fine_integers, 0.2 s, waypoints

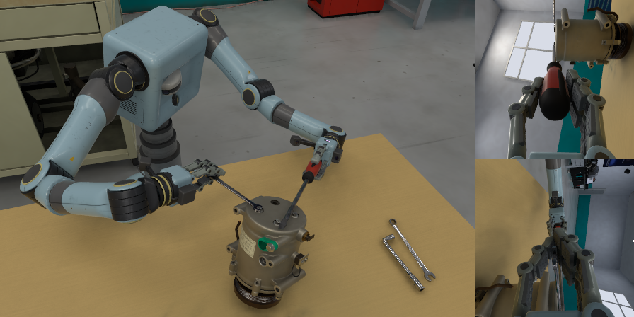R 504 -382 218, 28 92 -29, 9 27 96, 0. L 679 -194 156, 4 -96 27, 1 -27 -96, 30. Camera 851 -938 824, -35 67 -65, 88 47 1
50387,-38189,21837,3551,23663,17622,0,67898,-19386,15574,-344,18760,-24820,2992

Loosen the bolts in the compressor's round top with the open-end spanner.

50027,-39344,22176,3626,23750,17593,0,68086,-19177,15475,-412,18779,-24804,101
